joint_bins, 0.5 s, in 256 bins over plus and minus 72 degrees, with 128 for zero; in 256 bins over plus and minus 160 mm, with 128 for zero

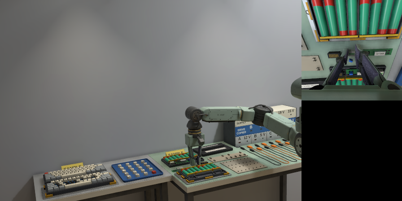R joints 25 97 -83 96 -82 96 -91, 710 210 828, 0 0 -100, 30 96 0, 19. Torso joints 561. Camera -548 1328 1453, 81 -56 -18, -58 -82 -6

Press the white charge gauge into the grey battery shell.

125 133 132 127 133 132 131 21 128
